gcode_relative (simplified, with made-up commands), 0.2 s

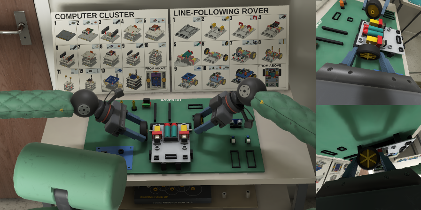R 693 -171 74, -1 73 -68, -100 -2 -1, 63. L 650 12 52, 16 -81 -57, -98 -20 0, 63. Camera -556 -355 1190, 75 19 -64, 21 -98 -4

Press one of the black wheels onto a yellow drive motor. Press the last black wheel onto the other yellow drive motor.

T1 G91 G1 X-4.6 Y1.2 Z-17.8 A4.7 B0.3 C6.1 S52.6
T2 G91 G1 X0.4 Y-0.4 Z-0.3 A0.0 B0.0 C0.0 S52.7
